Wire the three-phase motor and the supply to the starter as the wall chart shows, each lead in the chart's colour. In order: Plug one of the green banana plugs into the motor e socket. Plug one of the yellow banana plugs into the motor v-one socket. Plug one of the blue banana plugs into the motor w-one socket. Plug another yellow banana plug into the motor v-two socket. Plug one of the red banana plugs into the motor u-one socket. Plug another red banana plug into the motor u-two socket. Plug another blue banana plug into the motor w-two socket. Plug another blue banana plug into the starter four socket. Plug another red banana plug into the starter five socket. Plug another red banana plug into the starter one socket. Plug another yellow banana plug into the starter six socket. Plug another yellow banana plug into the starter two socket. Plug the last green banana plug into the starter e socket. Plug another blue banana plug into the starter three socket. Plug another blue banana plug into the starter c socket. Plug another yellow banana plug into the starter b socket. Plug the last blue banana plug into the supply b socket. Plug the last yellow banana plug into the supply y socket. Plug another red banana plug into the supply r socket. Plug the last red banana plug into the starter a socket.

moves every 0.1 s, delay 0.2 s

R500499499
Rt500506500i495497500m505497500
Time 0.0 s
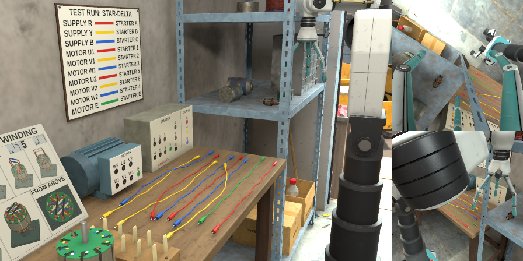C516 R612555644500600500459500409175t500404700i583548700m417548700e702488626

Rt500512500i490494500m510494500
Rt500512500i490494500m510494500
Rt500511500i491495500m509495500
Rt500511500i490495500m510495500
Rt500511500i491495500m509495500
Rt500511500i491495500m509495500
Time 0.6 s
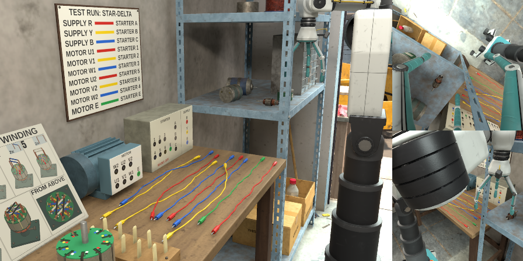C516 R612555644500600500459500409151t500419700i571541700m429541700e702488626

Rt500511500i491494500m509494500
Rt500511500i491494500m509494500
Rt500511500i490494500m510494500
Rt500511500i490495500m510495500
Rt500511500i490495500m510495500
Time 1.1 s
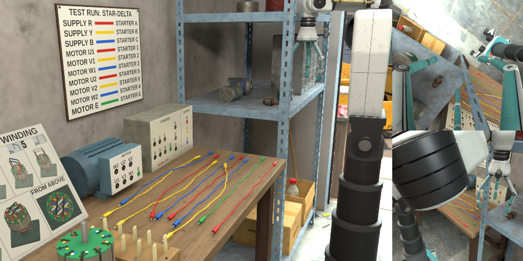C516 R612555644500600500459500409114t500438700i556532700m444532700e702488626

Rt500512500i490494500m510494500
Rt500512500i490494500m510494500
Rt500512500i490494500m510494500
Rt500512500i489494500m511494500
Rt500512500i489494500m511494500
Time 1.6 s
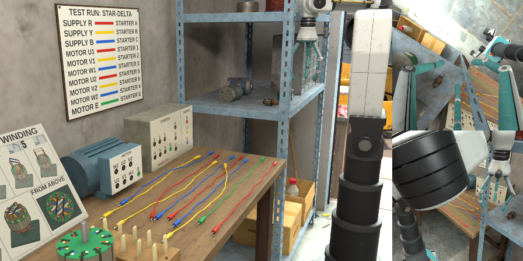C516 R612555644500600500459500409077t500457700i540523700m460523700e702488626

Rt500513500i489494500m511494500
Rt500511500i489494500m511494500
Rt500506500i495497500m505497500
Rt500503500i495497500m505497500
Rt500504499i495497499m505497499
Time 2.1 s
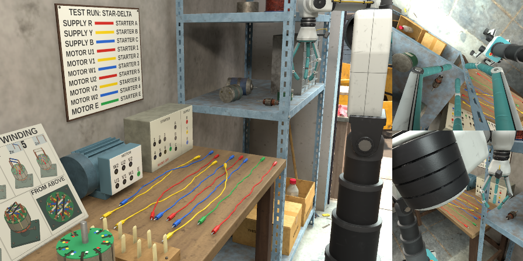C516 R612555644500600500459500409037t500477700i522513700m478513700e702488626

Rt500509497i489494496m511494496
Rt500499500i499499500m501499500
hold
hold
hold
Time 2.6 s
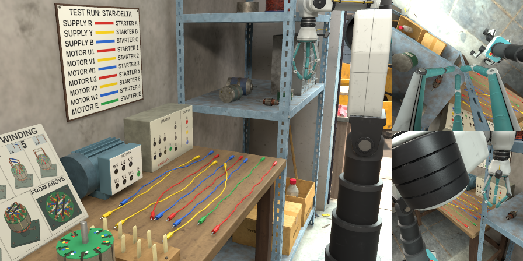C516 R612555644500600500459500409016t500485698i512507698m488507698e702488626

hold
R499499497
R499498497
hold
hold
hold
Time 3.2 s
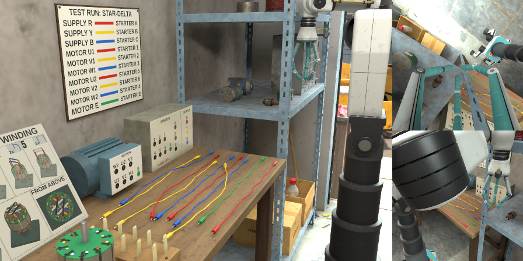C516 R612555644500600500459500409026t500480700i516509700m484509700e702488626

hold
R500503498e501496496
R500510498e501495494
R500518498e500497492
R500525498e499502492
R499534498e498506493
R496533501e498509494
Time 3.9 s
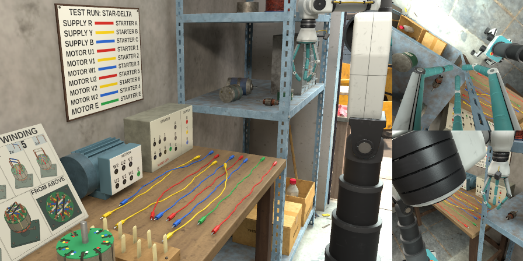C516 R612557644499600501459501409026t500480700i517509700m484509700e702487625

R496533501e498511495
R495525503499500499500e499512494
R495527502e499513494
R495526501e499513493
R495526501e499514493
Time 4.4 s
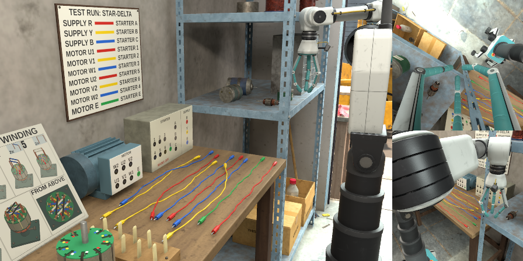C516 R613569643499600501459501409026t500480700i517510700m483509700e701491623

R495525501e500513492
R495522501e500512491
R499521498e500512490
R502520497e499512491
R500520497e498513492
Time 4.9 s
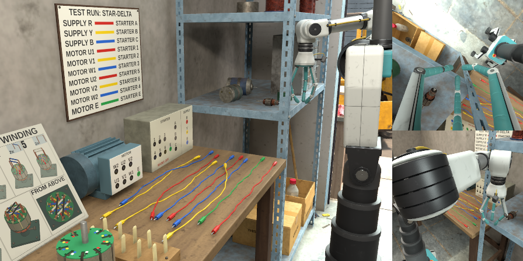C516 R611580644501600500459500409026t500480700i517510700m483509700e699497622

R499521499e493501488
R500518498e483475476
R500512498e475457469
R500504498e478460474
Re487477486
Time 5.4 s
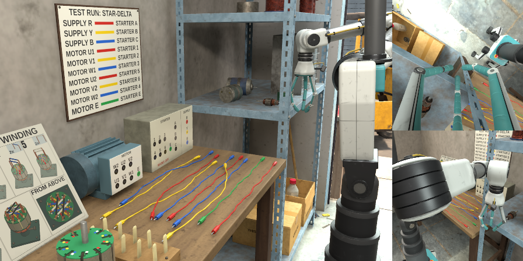C516 R612590644500600500459500409026t500480700i517510700m483509700e697498616

hold
hold
hold
hold
hold
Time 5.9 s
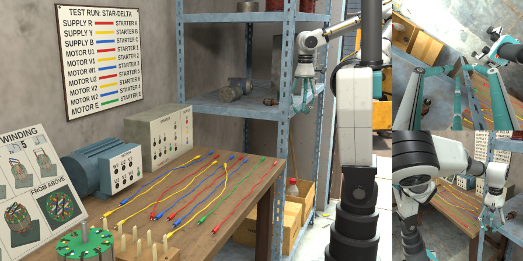C516 R612591643500600500459500409026t500480700i517510700m483509700e691487609

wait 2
B500501500
B500502500
B499503500
B499503500
B499504500
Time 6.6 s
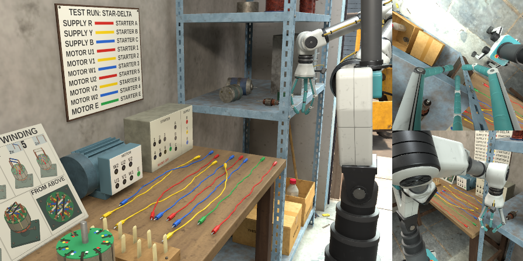C516 R612591643500600500459500409026t500480700i517510700m483509700e691487609

B499505500
B499505500
B499505500
B499505500
R500499499 B499504500
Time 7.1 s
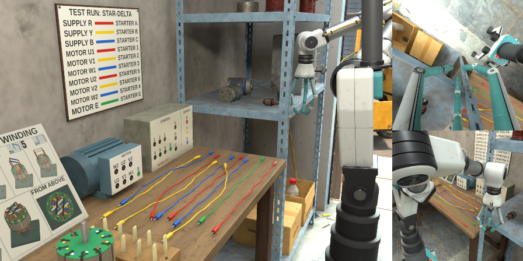C516 R611591641500600500459500409026t500480700i517510700m483509700e691487606

B499503500
B499503500
hold
hold
hold
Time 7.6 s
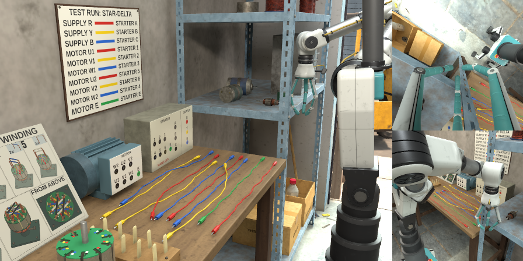C516 R611591639500600500459500409026t500480700i517510700m483509700e690487604

hold
hold
hold
hold
hold
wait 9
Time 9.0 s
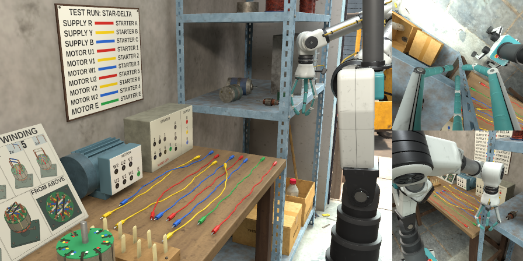C516 R611591639500600500459500409026t500480700i517510700m483509700e690487604

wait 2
B495501500
B482503500
B469505500
B464506501
B471506500
B485504500
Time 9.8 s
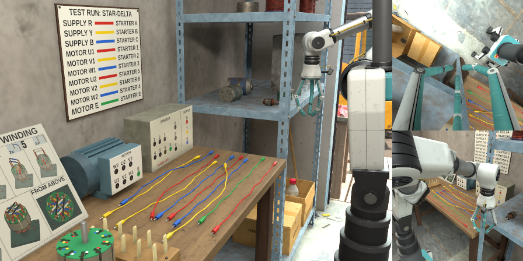C516 R618591634500600500459500409026t500480700i517510700m483509700e696487600

B496508500
B501518500
B501533500
B501546500
B501556500
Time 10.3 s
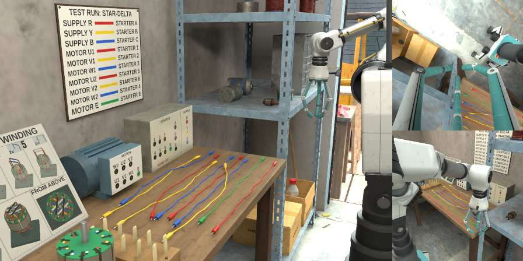C516 R621592627500600499459499409026t500480700i517510700m483509700e701487593

B501562500
B501563500
B501561500
B501556500
B501548500
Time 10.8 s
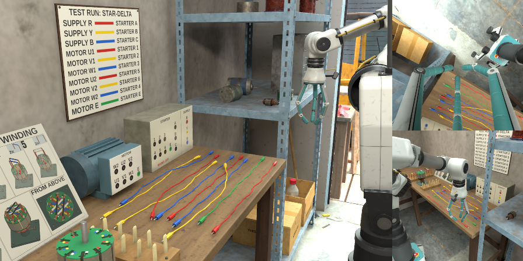C516 R607590597501600500459501409026t500480700i517510700m483509700e689487566

B501537500
B500525500
B500512500
hold
hold
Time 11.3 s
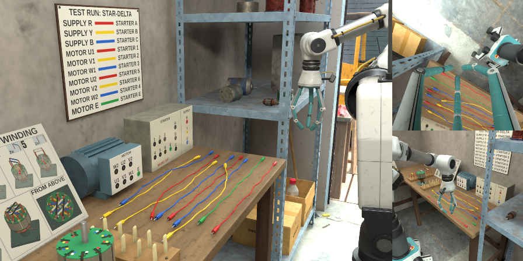C516 R598590579501600500459501409026t500480700i517510700m483509700e679488546

hold
hold
hold
hold
hold
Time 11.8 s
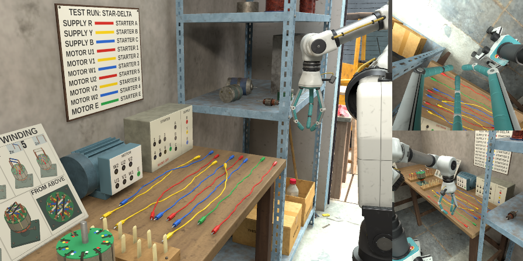C516 R599591580500600500459500409026t500480700i517510700m483509700e679488546

hold
hold
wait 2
R499499498
R497501498499500501500
R494503497498499502500e503512509
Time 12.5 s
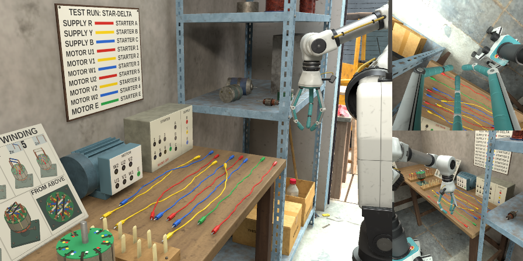C516 R599591579500600500459500409026t500480700i517510700m483509700e679487545

R492505496497499503500e505518513
R489506495496499504500e506523517
R485507494495499505500e505526520
R481509492494498505500e504531524
R477510490493497506500e502536527
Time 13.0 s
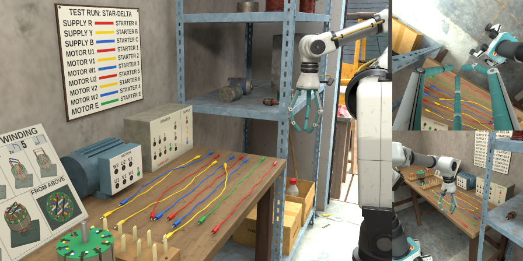C516 R595593578497600496460495408026t500480700i517510700m483509700e680492549

R474510488492496506500e500540529
R470510486492495506500e496544532
R466509484492494506500e491546534
R461508483492493506500e486548536
R458506480491492507500e480549536
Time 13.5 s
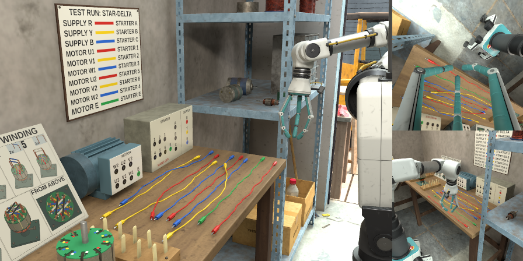C516 R584598573489598484466481408026t500480700i517510700m483509700e680507560

R455504477491490506500e473549537
R453501474492489506500e465548536
R451498472493487505500e459544535
R450495469495486505500e453540533
R449492467496485504500
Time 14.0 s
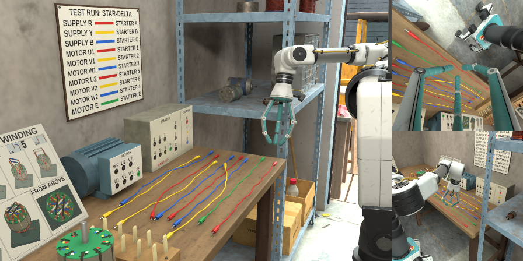C516 R565600563484594470481467408026t500480700i517510700m483509700e670529576

R450489464497485504500
R451486462498484503500e436522524
R452483461500483503500e434515520
R455480459502483502500e428508515
R458478459504483501500e430499511
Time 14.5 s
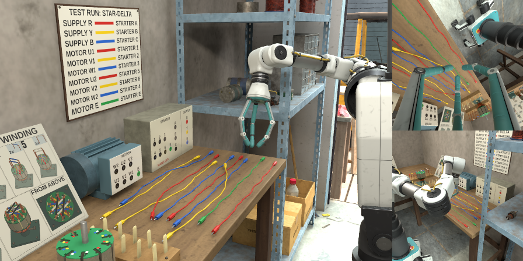C516 R544596548487591461504462408026t500480700i517510700m483509700e645544590

R462477458505483501500e428494505
R465476459507483501500e431489501
R469476460508484501500e434484496
R472476461510485501500e437480492
R476476463511486501500e443475489
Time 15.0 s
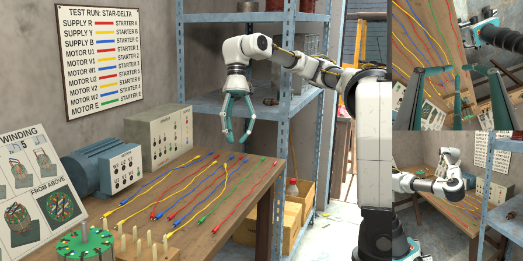C516 R527587531496594466529468410026t500480700i517510700m483509700e612544594

R479477465511487501500e447475486
R482478467511489501500e452473483
R485480469511490501500e456474481
R488482472511491501500e464473482
R490484476510492501500e469477482
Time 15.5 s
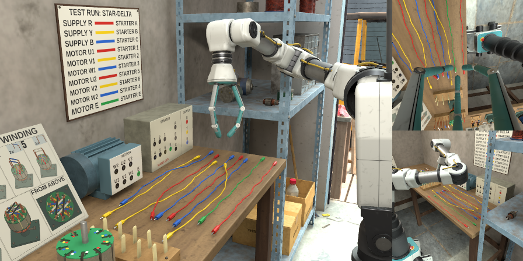C516 R517578517500598481547483413026t500480700i517510700m483509700e586533588

R492486479509493501500e475479484
R494488482508494501500e479482484
R495491484507496500500e482485486
R496491488506497500500e486488489
R498493491504498500500e491491492
